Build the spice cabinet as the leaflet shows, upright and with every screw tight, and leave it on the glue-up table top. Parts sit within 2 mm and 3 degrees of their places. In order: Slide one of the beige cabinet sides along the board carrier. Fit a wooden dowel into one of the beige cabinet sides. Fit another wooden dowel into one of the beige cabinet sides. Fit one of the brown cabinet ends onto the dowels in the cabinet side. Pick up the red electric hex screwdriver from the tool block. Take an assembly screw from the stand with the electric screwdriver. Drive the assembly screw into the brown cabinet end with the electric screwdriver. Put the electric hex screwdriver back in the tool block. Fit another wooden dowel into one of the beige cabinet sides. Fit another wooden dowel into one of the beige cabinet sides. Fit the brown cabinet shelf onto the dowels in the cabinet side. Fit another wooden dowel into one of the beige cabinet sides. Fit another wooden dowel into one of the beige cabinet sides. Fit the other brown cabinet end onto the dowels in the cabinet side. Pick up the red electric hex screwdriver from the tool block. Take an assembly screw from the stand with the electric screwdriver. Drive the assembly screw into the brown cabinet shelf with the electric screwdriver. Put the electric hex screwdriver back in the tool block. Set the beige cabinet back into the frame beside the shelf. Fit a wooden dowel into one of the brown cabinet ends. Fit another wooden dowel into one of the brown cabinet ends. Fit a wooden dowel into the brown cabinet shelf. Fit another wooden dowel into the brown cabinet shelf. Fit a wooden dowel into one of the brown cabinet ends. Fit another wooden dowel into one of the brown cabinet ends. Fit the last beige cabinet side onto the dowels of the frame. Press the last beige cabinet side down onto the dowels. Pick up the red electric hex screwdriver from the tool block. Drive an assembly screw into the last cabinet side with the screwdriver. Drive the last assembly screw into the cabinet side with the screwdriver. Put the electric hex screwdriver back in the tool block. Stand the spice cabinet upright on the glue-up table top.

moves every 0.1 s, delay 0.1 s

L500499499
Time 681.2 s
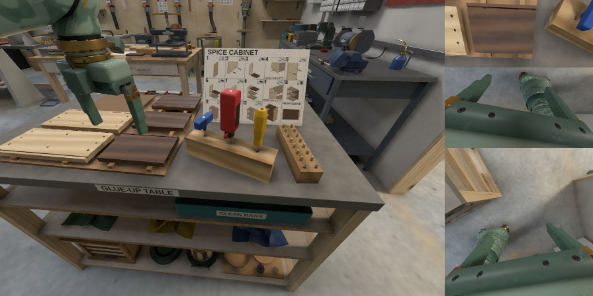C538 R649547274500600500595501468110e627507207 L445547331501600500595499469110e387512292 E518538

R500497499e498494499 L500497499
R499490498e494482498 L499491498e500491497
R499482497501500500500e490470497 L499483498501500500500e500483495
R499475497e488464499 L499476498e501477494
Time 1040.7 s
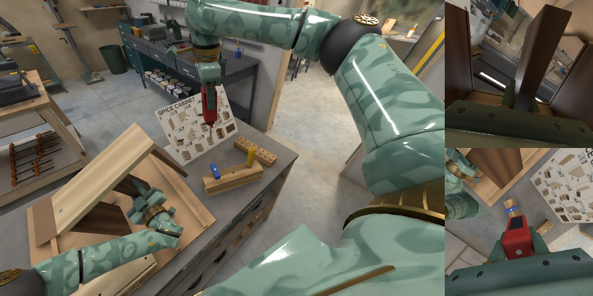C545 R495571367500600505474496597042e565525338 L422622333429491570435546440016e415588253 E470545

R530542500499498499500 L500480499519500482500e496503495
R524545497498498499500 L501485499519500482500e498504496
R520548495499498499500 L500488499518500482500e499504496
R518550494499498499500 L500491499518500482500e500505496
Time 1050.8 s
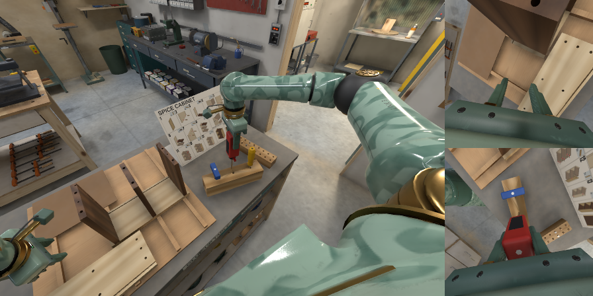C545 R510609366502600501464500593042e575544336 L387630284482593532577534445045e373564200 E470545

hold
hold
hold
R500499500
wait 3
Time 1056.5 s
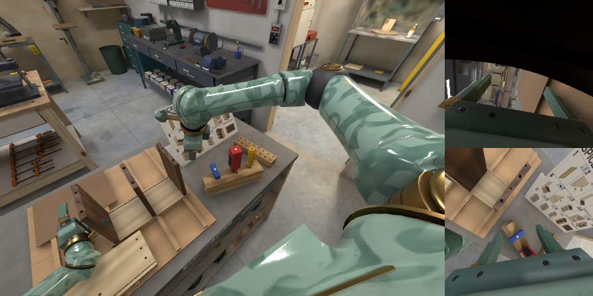C545 R475600352482593533495465594070e558542340 L364653319435517574510599486110e397596224 E470545

L498505500
L500505500
L501506500
L500506499
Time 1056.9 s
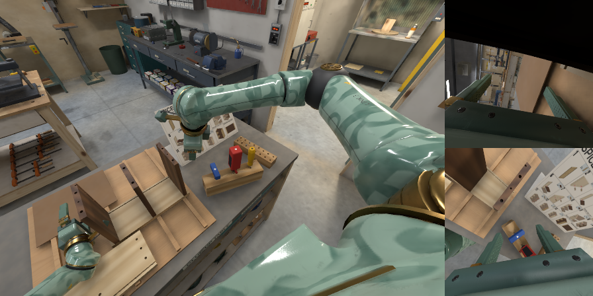C545 R475600352482593533495465594070e558542340 L364655319435517575509599486109e399596225 E470545

L500499500
hold
L500500500
hold
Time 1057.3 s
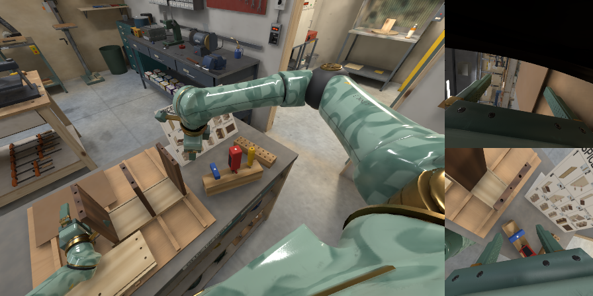C545 R475600351483593533495465594070e558542340 L364655319435517575510599486110e399596225 E470545

hold
hold
L495500504
L492500509
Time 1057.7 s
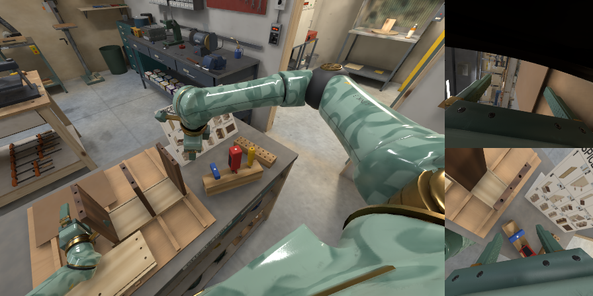C545 R475600352482593534495465594070e558542340 L364655319436517575510599486109e399596226 E470545

L490500511
L492500510500500500465
L494501506
L499502502500500499460
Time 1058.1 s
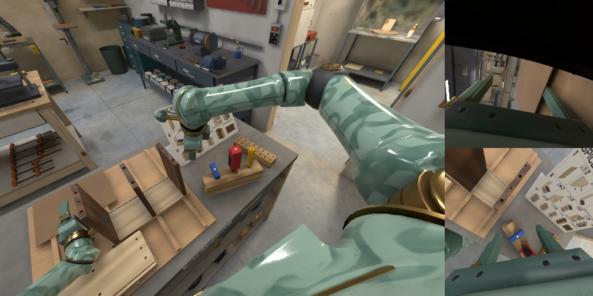C545 R475600352482593534495465594070e557542340 L360655323435517574510599486075e401596230 E470545

L502502498499500499464
L502502497498500499460
L502503498499500499468
L501503499499500499492
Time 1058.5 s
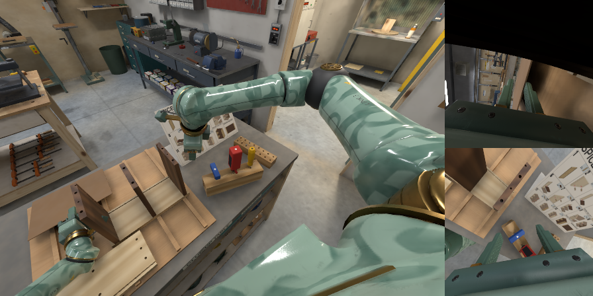C545 R475600352482593534495465594070e558542340 L360656323436519574511598484003e401596230 E470545

hold
hold
hold
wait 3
L500494500
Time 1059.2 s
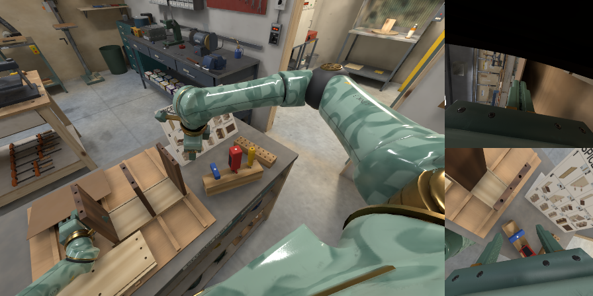C545 R475600352482593533495465594070e558542340 L360657322436520574512598483002e401596230 E470545

L500487500
L500479500
L500471499
L500464499
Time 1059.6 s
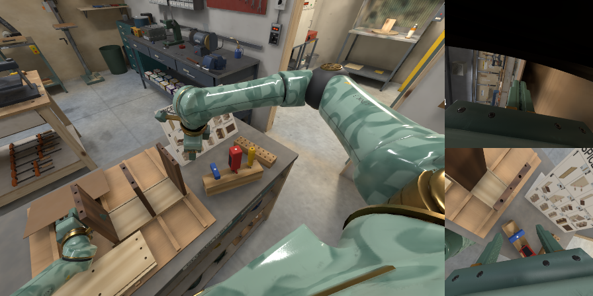C545 R475600352482593533495465594070e558542340 L360651323436521574513598483002e395593225 E470545

L500458499e478483485
L500455500501501501500e479481487
L500455500e482482488
L500462500e486486491
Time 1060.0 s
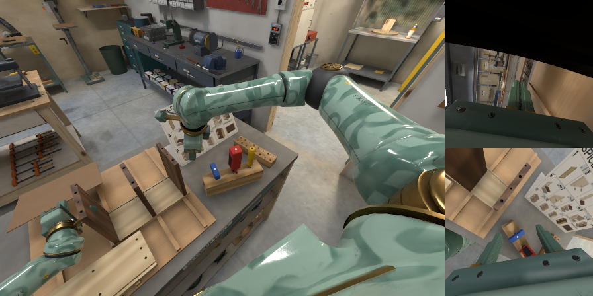C545 R475600352482593533495465594070e558542340 L360634322436521574512598482002e386586219 E470545

L500472500
L500485500
L500494500
hold
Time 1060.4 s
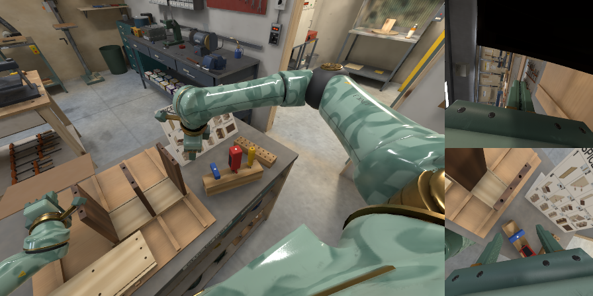C545 R475600351482593533495465594070e558542340 L360624322436521574512598483002e384583217 E470545

hold
B500500504
B500500515
B500500530
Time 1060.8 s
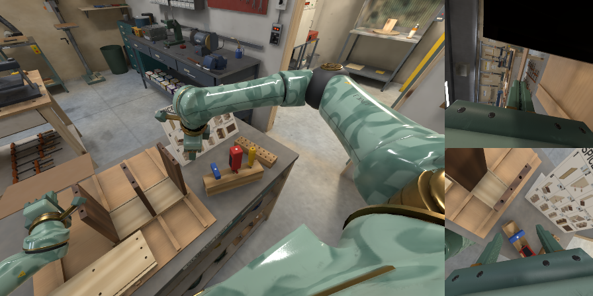C545 R475600351482593533495465594070e558542340 L360624322436521574512598483002e384583218 E470545

L500499499501500501500 B499500545
B499500558
L500499499 B499499567
B500499571
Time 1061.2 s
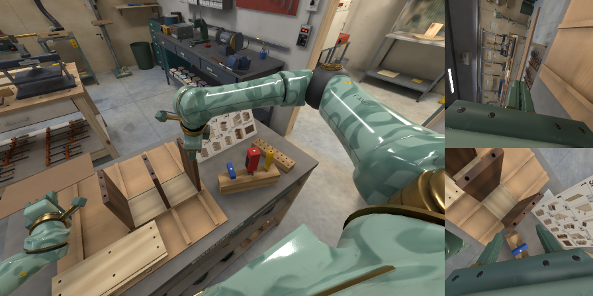C545 R475600352482593533495465594070e558542340 L361624323436520574512598483002e384583217 E470545

B500500570
B499500566
B499500558
B500499546
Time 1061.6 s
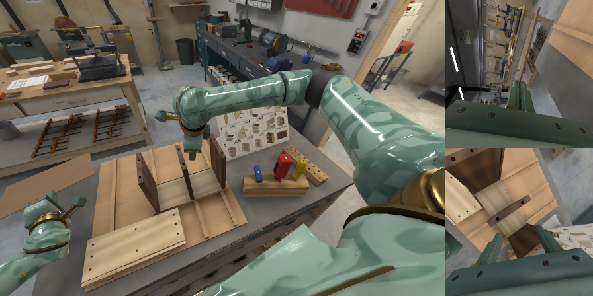C545 R475600351483593533495465594070e560542339 L361625322436520574512598483002e384583220 E470545

B500500533
B500500516
hold
hold
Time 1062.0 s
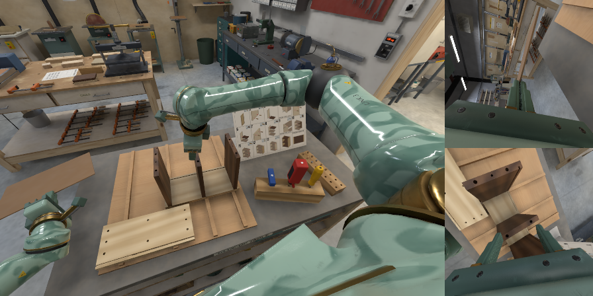C545 R475600352483593534495465594070e558542340 L361624323436520574512598483002e384583217 E470545

hold
hold
hold
R495495490498503502500 L502492498501497495500
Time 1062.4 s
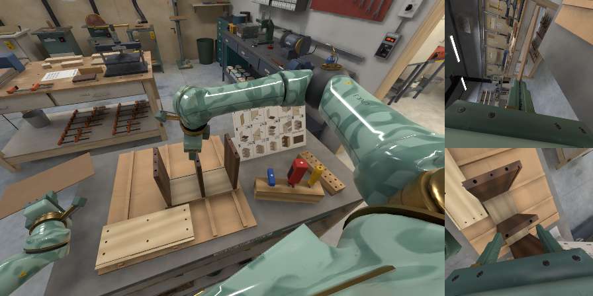C545 R475600352482593533495465594070e558542340 L361624323436520574512598483002e384583217 E470545

R490490478496508505500 L505484497501494488500
R483483465495512509500 L508474495502491481500
R478480456493515511475 L510468494503489476500
R476478453491516512500 L512465493503488473500
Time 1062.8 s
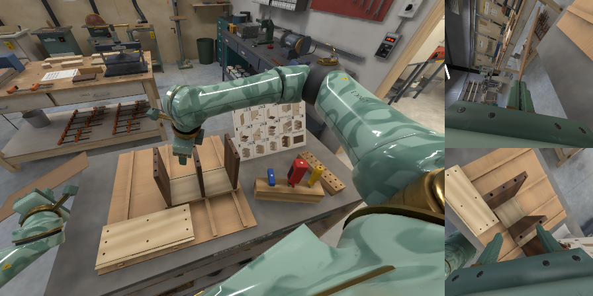C545 R469594338477593530514473595070e552538340 L363615321434536566539591488002e382581216 E470545

R475478452490517512500 L513464494502487473500e495489506
R475477452490517512500 L515465495502487473500
R477478454490516511500 L517467496502486474500
R481482461491513509500 L520469497502484474500
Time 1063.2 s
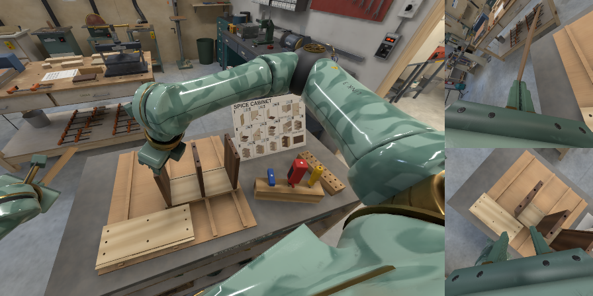C545 R459586321468592524537488592045e544533340 L369603318440558556570572500002e381578218 E470545

R486487473494509506500 L523473499502483475500
R493493486497505504500 L528476501501481476500e510497534
R498498495 L531479503499479477500
R501499499499500500500 L534483505498478478500
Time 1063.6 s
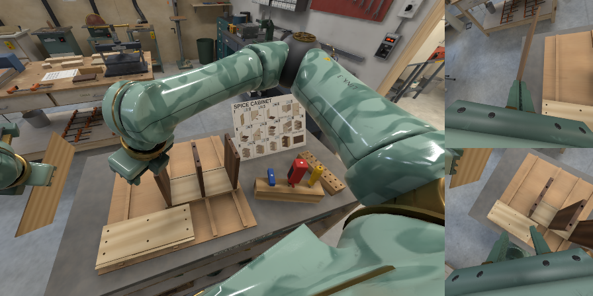C545 R454581311464591522549498587045e536528338 L381591318454580539589539525002e386576234 E470545

R501499500 L537487506498478479500e513483537
L542491507496477480500e504466533
L544494508495476481500e500454531
L546497509494475482500e506458531
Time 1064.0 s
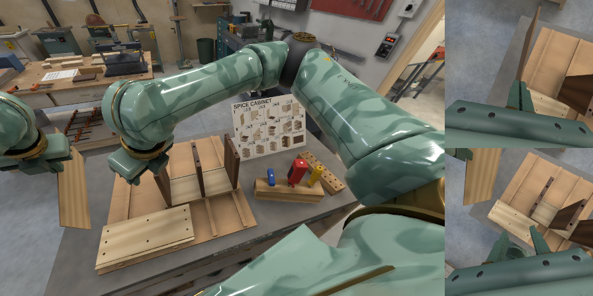C545 R454581311464591521548499587045e536528338 L398588321470593521584515553002e388564248 E470545

L547498510493474482500
L548499511493474483500
L546498510494476484500
L538498508495480487500
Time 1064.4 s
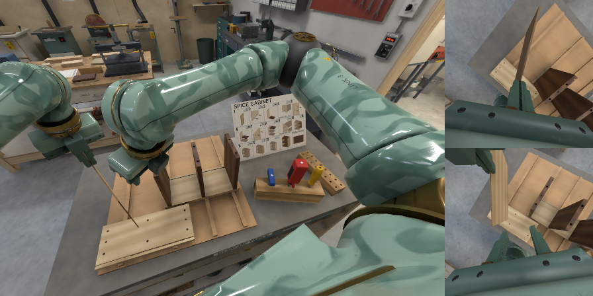C545 R454581311464591521548499588045e536528338 L415587325487599504564505577002e393553257 E470545

L528498506496486490500e514495513
L515498504498492495500
hold
hold
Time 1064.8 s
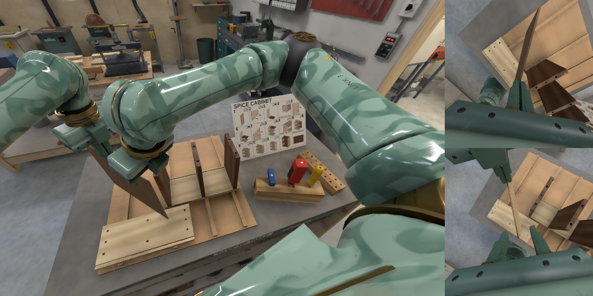C545 R455581311464591521548499588045e536528338 L425587327499600498550502587002e399550263 E470545

hold
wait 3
R498505500500500501500
R495510501 L500499499500500499500
R492516502501501502500
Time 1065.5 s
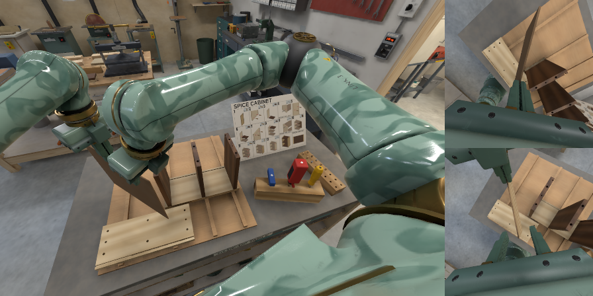C545 R454582311464591521548499588045e536530338 L425587327499600499550502587002e399550263 E470545

R490521503
R490523504
R491521504
R493517503
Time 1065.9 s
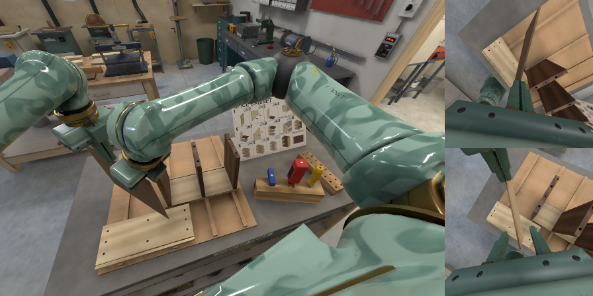C545 R450591313463590522549499587045e533537338 L425587327500600498550501587002e399550263 E470545

R496512502 L501499499
R498506501
hold
hold
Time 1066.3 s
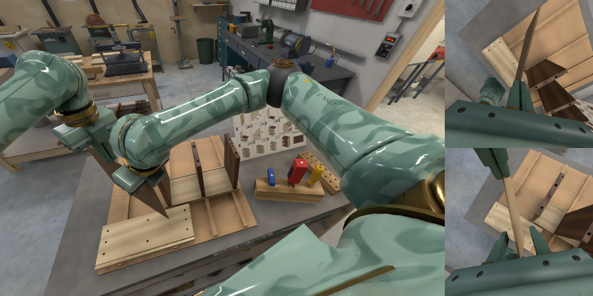C545 R448596314462590522549500587045e532540338 L425587327500600499550501587002e399550263 E470545

R501499499500500500460
R501499499500500500460
R500499500500500500467
hold
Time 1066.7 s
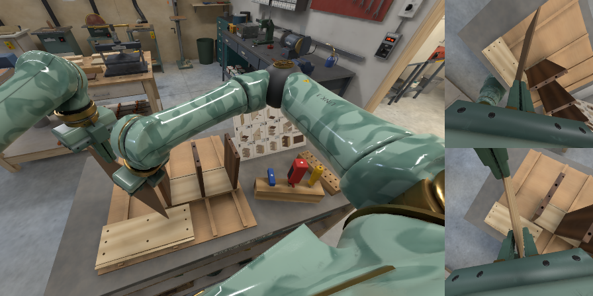C545 R448596313462590522549500587003e532539338 L425587327500600499549501587002e399550263 E470545

hold
R501500500
L500500499500501500538
hold
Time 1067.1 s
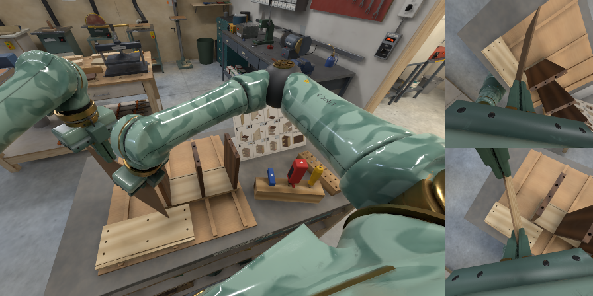C545 R448596313462590522549500587003e532540338 L425587327500600499550501587017e399550263 E470545

hold
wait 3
R500499499500500501500
hold
R500499500 L501500499
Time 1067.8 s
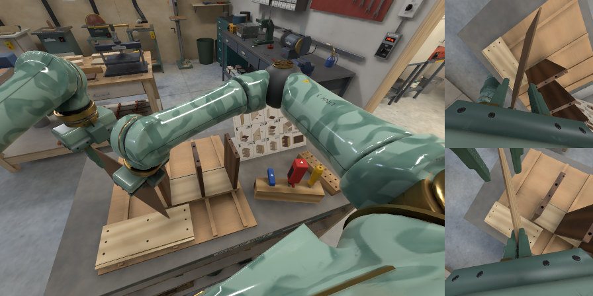C545 R448596313462590521549500587003e532540338 L425587327500600499550501587040e399550263 E470545

hold
L501500500
L501499500
hold
L500498499
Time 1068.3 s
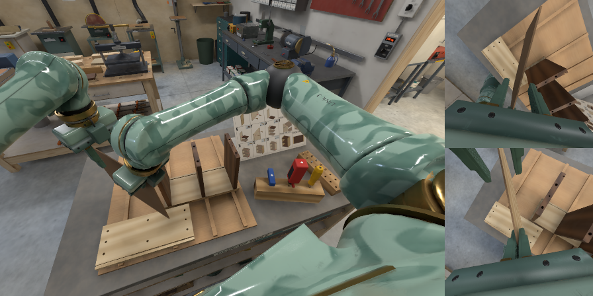C545 R448596314462590521549500587003e532540338 L425587327500600499550501587040e399550263 E470545

L500493499
L499486498500501501500
L491477490501508502500
L482472481503516503500e478481483
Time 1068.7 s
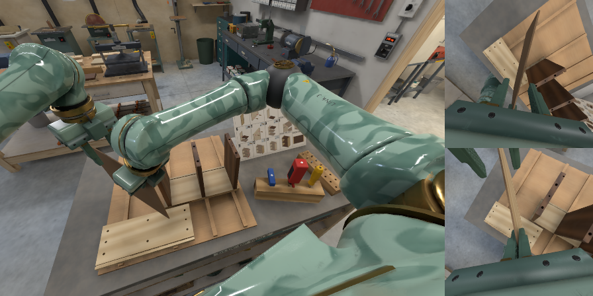C545 R448596314462590521549500587003e532540337 L424581326498600499554501584040e397546262 E470545

L473481473503523504500
R500497499 L468497468503527505500
R501488501 L467513467502529507500e472517464
R503476504500498500500 L468525468501528508500e476524462
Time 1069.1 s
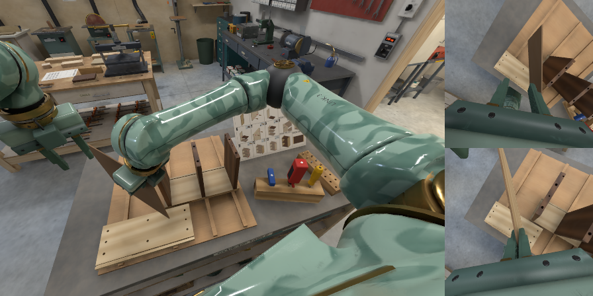C545 R448595314462590521549500587003e532540338 L413578316493600506577502563040e388545253 E470545

R506462507500497500500 L469530469501527508500
R508451510501497501500 L469530470501527508500
R508447511501496501500 L469530470501526508500
R509447512500496500500e516476499 L469530470501526508500e495540455
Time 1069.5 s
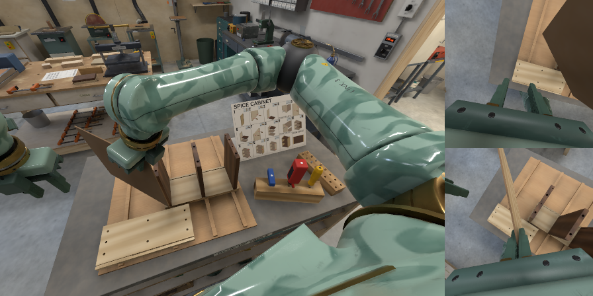C545 R451576318462590519544500590003e538528338 L398592301485598513597512523040e378562232 E470545

R512449516500495500500 L470530470502526508500
R515453521501493500500 L470530470502526509500
R520460528501491500500 L470529471501527509500
R524469533501489500500 L471530471501527509500
